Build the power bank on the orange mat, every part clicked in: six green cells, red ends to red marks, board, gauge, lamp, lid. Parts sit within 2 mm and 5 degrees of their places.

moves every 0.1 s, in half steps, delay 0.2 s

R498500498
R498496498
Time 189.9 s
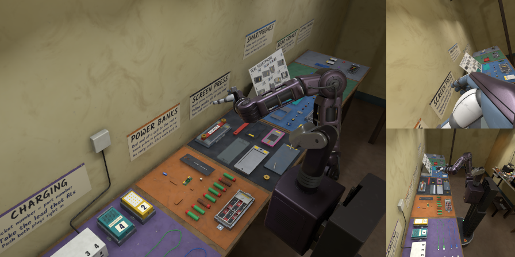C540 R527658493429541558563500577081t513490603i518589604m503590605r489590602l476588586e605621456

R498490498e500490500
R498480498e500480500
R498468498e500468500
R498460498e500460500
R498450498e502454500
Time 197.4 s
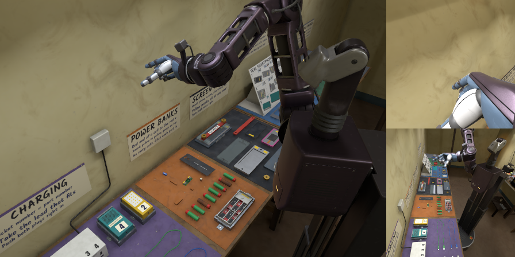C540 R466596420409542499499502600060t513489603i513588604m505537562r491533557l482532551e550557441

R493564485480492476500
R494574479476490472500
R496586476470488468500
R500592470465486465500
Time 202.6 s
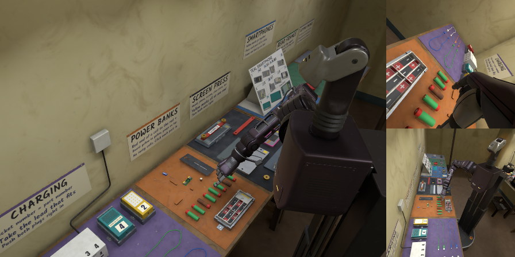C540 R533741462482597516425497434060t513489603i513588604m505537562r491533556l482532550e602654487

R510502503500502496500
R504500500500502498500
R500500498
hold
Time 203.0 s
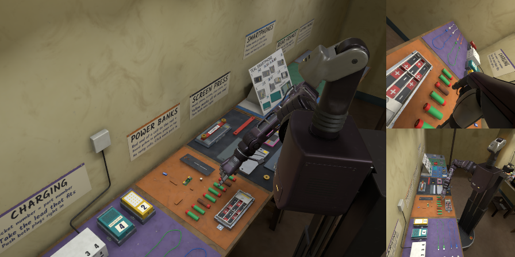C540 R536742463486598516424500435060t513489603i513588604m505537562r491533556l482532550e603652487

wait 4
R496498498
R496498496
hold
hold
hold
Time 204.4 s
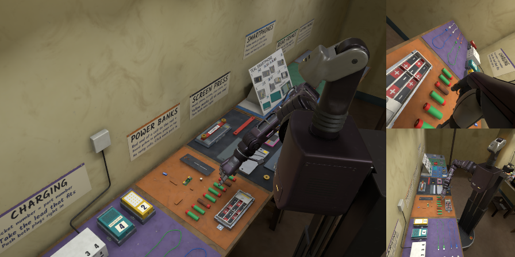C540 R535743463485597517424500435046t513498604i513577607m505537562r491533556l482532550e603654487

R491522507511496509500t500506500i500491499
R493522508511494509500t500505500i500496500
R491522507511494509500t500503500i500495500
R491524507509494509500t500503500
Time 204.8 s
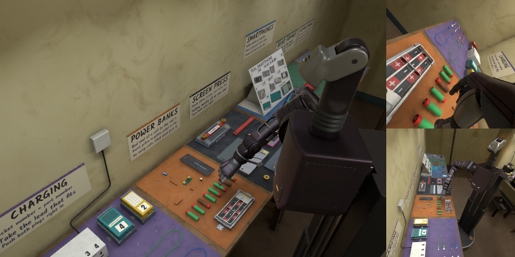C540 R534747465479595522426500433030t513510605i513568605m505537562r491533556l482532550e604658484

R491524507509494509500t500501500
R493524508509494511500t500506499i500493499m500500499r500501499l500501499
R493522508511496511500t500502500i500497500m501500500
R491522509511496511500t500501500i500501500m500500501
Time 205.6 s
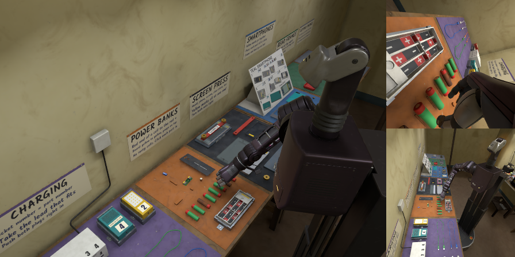C540 R531755469465588532431500427023t513514604i513564605m505537563r491534555l482533550e603666480

R493522508509496511500
R493522508509494511500
R493520508509494509500
R494518506508496507500
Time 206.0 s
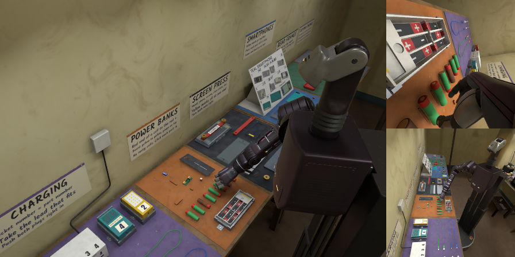C540 R529759471459584536433500425024t513514604i513564605m505537563r491534556l482533550e602669479

R496512502
R498506500502500502500
hold
hold
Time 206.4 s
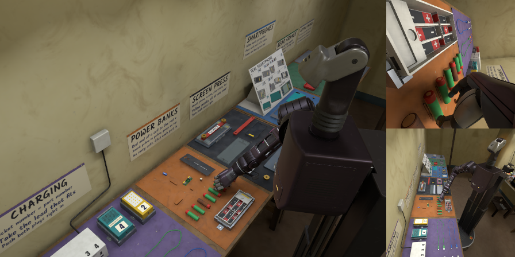C540 R528763473454580538436500423024t513514604i513564605m505537563r491534556l482533550e601673477

hold
R502496500500496500500
R506492500500494500500
R510492501500492500500
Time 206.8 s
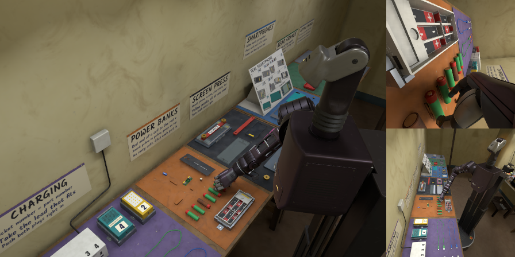C540 R528763473454580538436500423024t513514604i513564605m505537563r491534556l482533550e601672477

R512492501500494500500
hold
R502496498500498500500
hold
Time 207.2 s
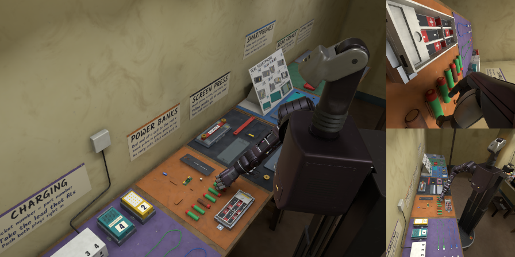C540 R530762473452580536439500421024t513514604i513564605m505537563r491534556l482533550e600670479

hold
hold
R500506498t500505500i500495500
R500514498502502498500
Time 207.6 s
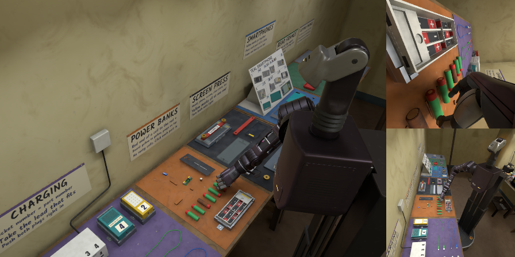C540 R530761473452580536440499420024t513514604i513564605m505537563r491534556l482533550e600669480

R502522498502506498500t500505500
R502526498t500504500i500495500
R502522498500506500500t500504500i500495500
R500514498t500504500
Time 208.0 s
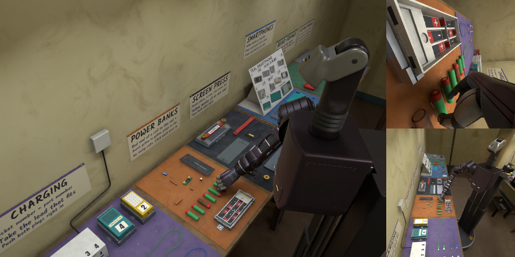C540 R531765473453580538438500422016t513519604i513559605m505536563r491534556l482533550e600672478

Rt500504500i500495500
Rt500504500i500495500
Rt500504500i500495500
Rt500499500i500495500
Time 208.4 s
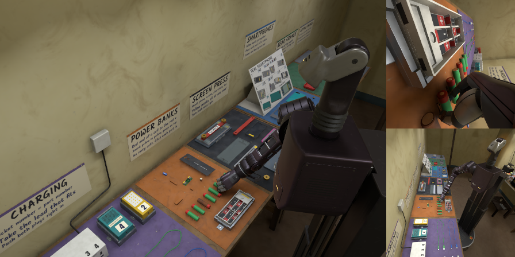C540 R531767473454580538436500423010t513523605i513554605m505536563r491534556l482533550e600674476

Rt500503499i500497499
Rt500508498i501493498m500500498r500500498l500500499
Rt501515496i502489496m500500497l500500498
Rt501515496i502488496r500500497
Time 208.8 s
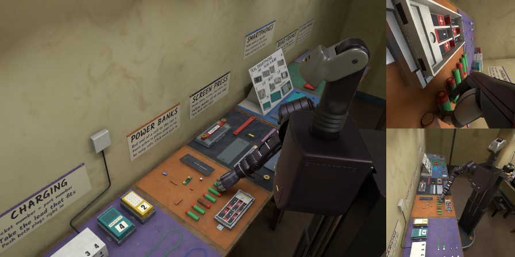C540 R531767473454580538436500423008t513523605i513551606m505537563r491534556l482533550e600674476

Rt501515496i502487495m500500497l501500498
R498496498m500500497r500500498l501500498
R498486498i502486495r500500498
R500470498m500500497r500500498l500500498
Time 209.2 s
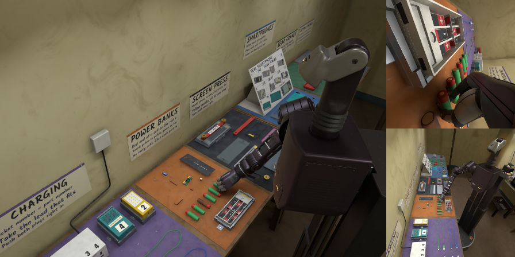C540 R531767473454580538436500423006t513525605i513551605m505537559r492534553l483533548e600674476

R500454494500494500500
R501444484498486502500m500500497r500500498l500500498
R505456464494464504500
R510474445489442507500
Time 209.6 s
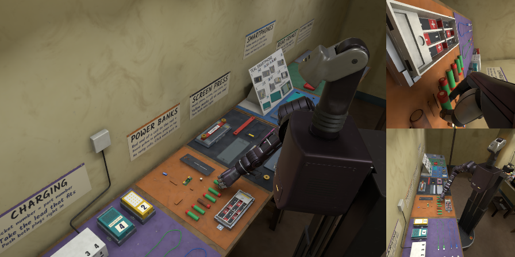C540 R531761473453580537438500421006t512525605i513551605m505537556r492534551l482533546e602671478

R515490433487422507500m500501498r500501498l500501498
R520498425486414505500
R522500421484410501500
R520502419482408499500
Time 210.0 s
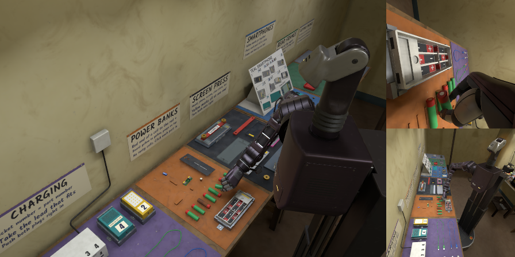C540 R533756460439579506479492403006t512526605i513551605m505538553r492534549l482534544e590662488

R518502419482408495500r500501499l500501499
R516504419485408493500
R512506421487410491500
R510508425489414491500
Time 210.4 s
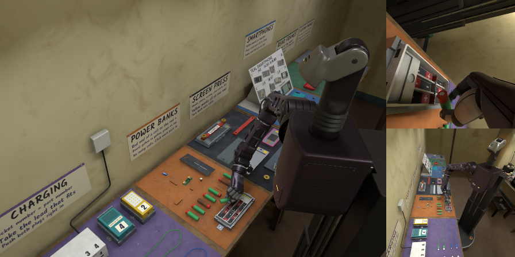C540 R538756443449578464535481408007t512526605i513551605m505538553r492535548l482535543e576665488

R507508440493432491500
R505506458494452494500
R502502478496474496500
R501502490
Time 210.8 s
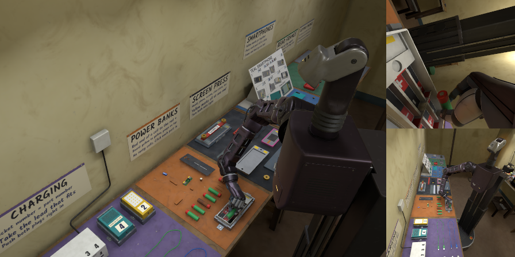C540 R540757432473577443569474432007t512526605i513551605m505538553r492535547l482535543e566671485

hold
hold
hold
R498502500500502502500
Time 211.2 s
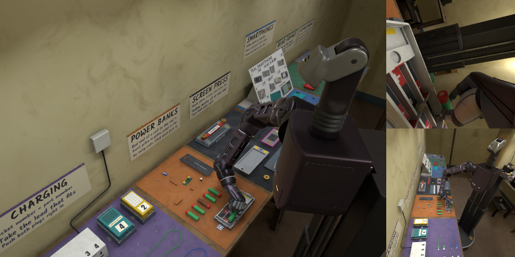C540 R541758430478577440574472438007t512526605i513551605m505538553r492535547l482535543e563673483

R496508500498504502500
R498514500498504502500
R498518498
hold
R500506498
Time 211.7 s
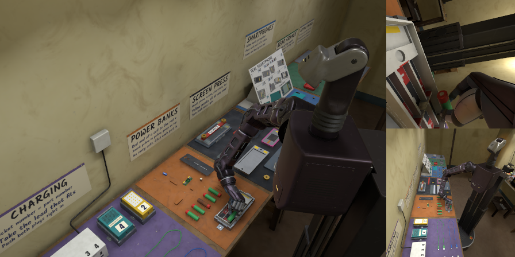C540 R540759430476576439573472437007t512526605i513551605m505538553r492535547l482535543e563675482

Rt502514495i502487495r499501499
hold
hold
Rt501507498i501493498
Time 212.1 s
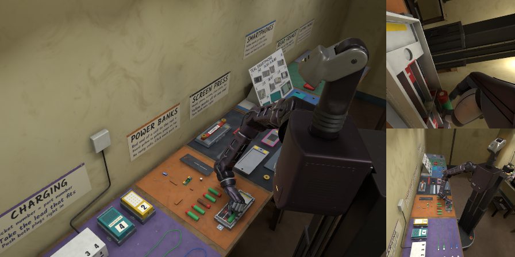C540 R540761430476576439573472437007t512526605i513551605m505538553r492536547l482535543e562676481

Rt500500501i500500501r501499500
Rt500498500i500502500
Rt500496500i500504500
Rt500495499i500506499m500500502r500500501l500500501
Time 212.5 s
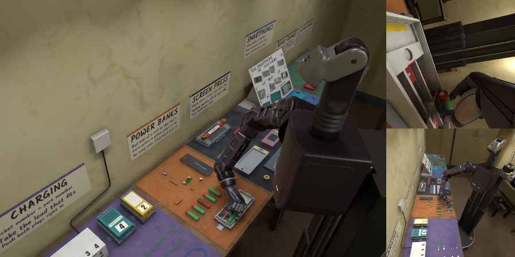C540 R540761430476576439573472437008t513525604i513552606m505538553r491536547l482535542e562676481

Rt500497500m500500503r500499505l500498504
Rm500500504l500499503
Rm500500505l501498505
R500496498504500504500m500500505
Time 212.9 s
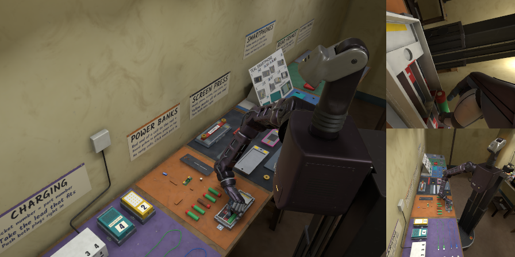C540 R540761430476576439573472437015t512520604i513557605m505538554r492535548l482535544e562676481

R500490498507500509500r500500502l501499503
R502482496513510511500
R502478494519524513500m500500501l500500501
R502480494521544510500m500500501r499500502l500500501
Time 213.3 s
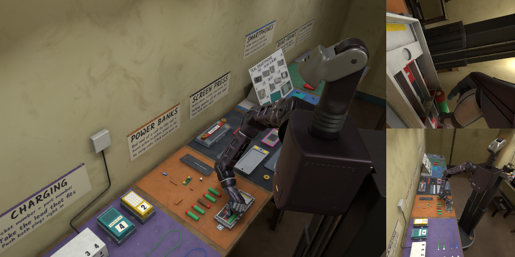C540 R540760430474576441573476436016t512520605i513559605m505538560r492534552l482533548e563674482

R505488492518564503500l500500501
R503494490514578497500
R501498490513584493500m500499501
R499500490511586491500
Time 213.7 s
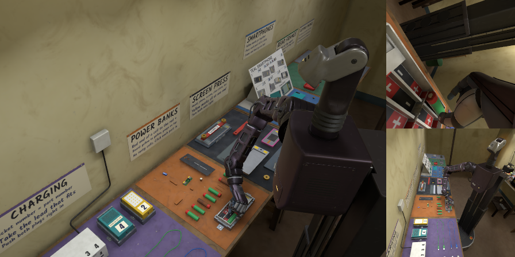C540 R540757430455581463550489414016t512520605i513559605m506538561r491534555l482533550e575666488

R499500490509586489500
R499500490507586487500
R499500490505586486500
R497502492505584486500
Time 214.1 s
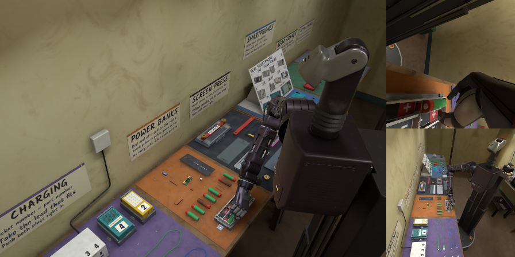C540 R540757429449586496497494400015t512520605i513559605m506537562r491534555l482533550e590669484

R496504496503580488500
R496510498503564490500
R498518498500542494500
R498524498500520496500
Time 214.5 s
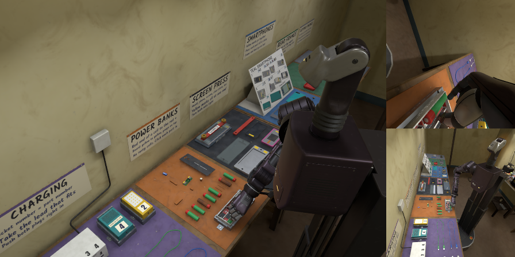C540 R540757429460590520452498412015t512520605i513559605m506537562r491534555l482533550e606674473

R498526500500508498500t501501500
R498526500t503501500
R500520498t504501500i500499501
Rt503503500i500501501
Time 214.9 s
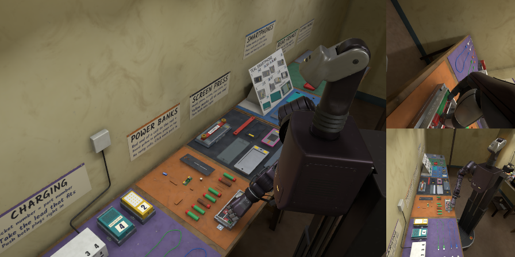C540 R539760429467590527436500424015t510520605i512558605m506537562r491534555l482533550e612679463

Rt503508499i501496500l500500499
R504508500t503513497i502492498m500500497r500500498l500500498
R504492498t502510498i501493499l501500498
R502478498t502504499i501495499r500500498l501500498
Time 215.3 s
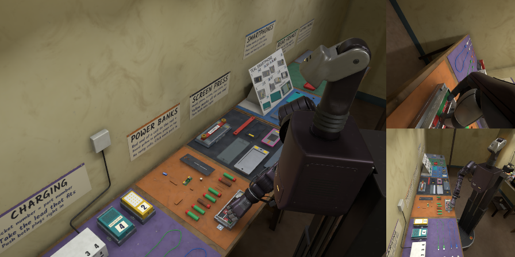C540 R539761429466590527435499424013t511521605i512557605m506537562r491534555l482533550e612679463

R500466498t501497501i501498500m500500497r500500498l501500498
R498470500t500491502i499507502m500499503r500500502l500500502
R498484498r500500502
Ri499505501m500499503
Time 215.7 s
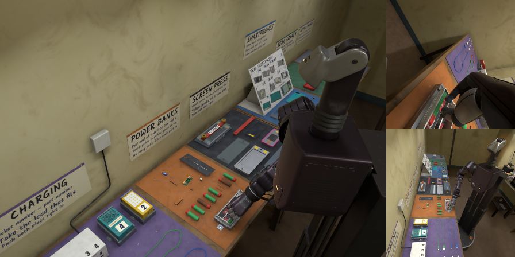C540 R540756429468591527435500424004t513528603i514552604m506537558r491534552l483533547e613677465

Rt500497500m500501501r500500501
Rm500501501r500500501
hold
Re507500492
Re513502485
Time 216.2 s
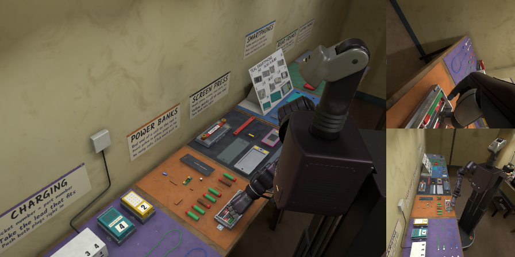C540 R540755429468591527436500424014t513521604i513558605m506536562r491534555l482533550e613676466

hold
hold
hold
R493502513502500502500t500498500i500502500
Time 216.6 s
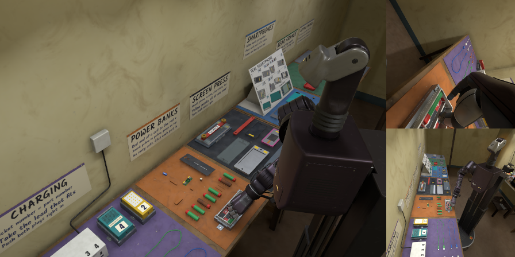C540 R540755429468591527436500424014t513521604i513558605m506536562r491534555l482533550e614677464

R486504529504500504500t500493500i500506500
R474508556505500508500i500506500
R464510579509500511500t500495500
R456516601511500513500
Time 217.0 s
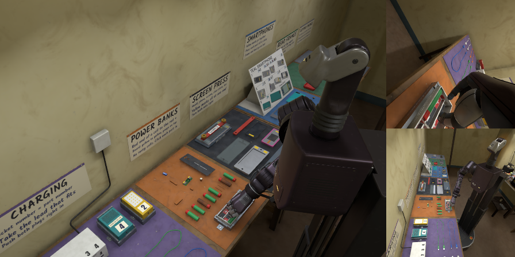C540 R539756433466590529436500424019t513517604i513562606m506536562r491534555l482533550e613676465

R453518611513500513500
R454520609513500513500
R456518597511500513500
R466514572509500509500
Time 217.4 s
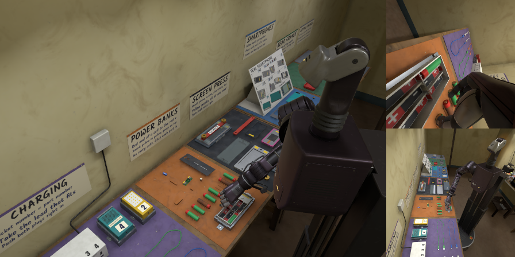C540 R530758452459584535436500423024t512514604i513564605m506536562r491534555l482533550e607676471

R478508548506500506500
R490504523
hold
hold
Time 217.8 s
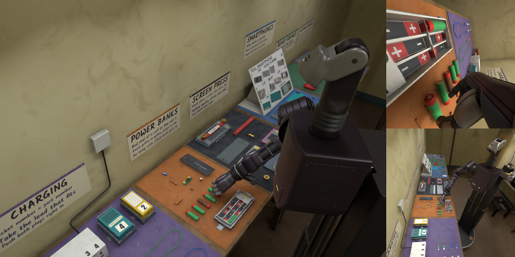C540 R524761465454580538436500423024t512514604i513564605m506536562r491534555l482533550e604677472

hold
R498506496t500505500i500495500
R498514496
R498524498t500505500i500494500
R500528498t500504500i500494500
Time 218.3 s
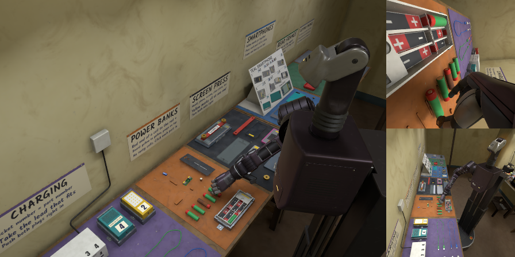C540 R524761466454580538436500423023t513514604i513564606m506536562r491534555l482533550e603677472

R500522498t500504500i500494500
R500514496i500494500
R500506498t500504500i501494500
Rt500504500i501494500
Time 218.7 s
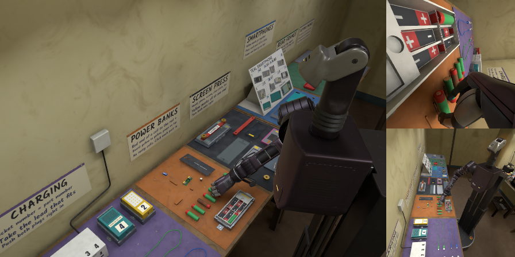C540 R524766466454580538436500423013t513521604i513555606m506536562r491534555l482533550e602680469

Rt500504500i501494500
Rt500501500i500497499
Rt501506498i501492497m500500499r500500499l500500499
R498500500t501512497i502488495m500500497r500500497l500500498
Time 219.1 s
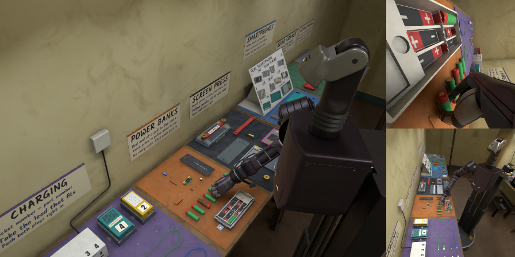C540 R525767465454580538436500423008t512523605i513551606m506536562r491534555l482533550e602680469

Rt501514496i502487495l501500498
Rt501514496i502487495m500500497l501500498
Rm500500497r500500498l501501498
R498498498t501512497i502489497r500500498
